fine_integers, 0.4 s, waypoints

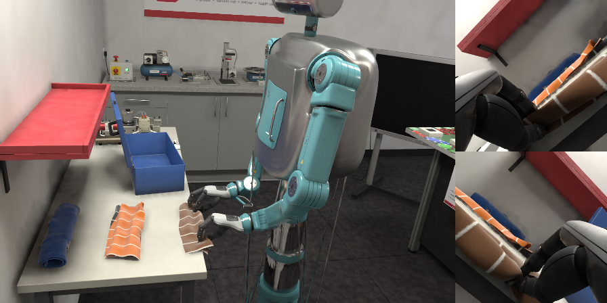R 334 -83 12, 66 2 -75, 75 2 66, 9, tips 14 39 123, 20 52 125, 5 73 124. L 336 102 13, 67 -3 -74, -74 3 -67, 1, tips 15 -39 123, 21 -55 124, 5 -55 124. Base. Camera 512 1192 768, -20 -91 -37, -98 19 6
33444,-8343,1220,17759,18289,6993,874,1400,3874,12305,1975,5181,12548,465,7314,12431,33594,10170,1280,-17630,18285,-7097,53,1505,-3937,12277,2069,-5509,12449,454,-5472,12441,0,0,0

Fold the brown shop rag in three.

33581,-8380,1812,17715,18232,7078,0,1725,5386,11799,1975,3781,12047,466,7113,12329,33777,10215,1716,-17519,18394,-7019,0,1659,-5221,11798,2069,-4409,12049,401,-5150,12215,7,1,0
